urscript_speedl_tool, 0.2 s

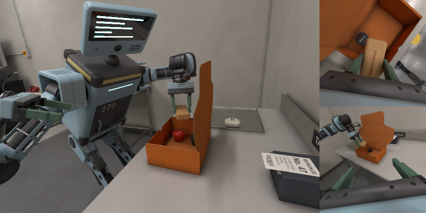R -294 134 457, 90 34 27, 30 -4 -95, 110. L 78 240 691, -1 95 -30, -100 -1 2, 55. Base. Camera 376, -2 30 95, 100 8 0

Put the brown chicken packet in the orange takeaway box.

speedl(in_tool([0.000, 0.000, 0.000, 0.00, 0.00, 0.00]), a=5) # right
rq_move(0) # right
speedl(in_tool([0.206, 0.105, 0.074, -0.21, 0.01, 0.67]), a=5) # left
rq_move(136) # left
set_base([0.000, 0.000, 0.00])
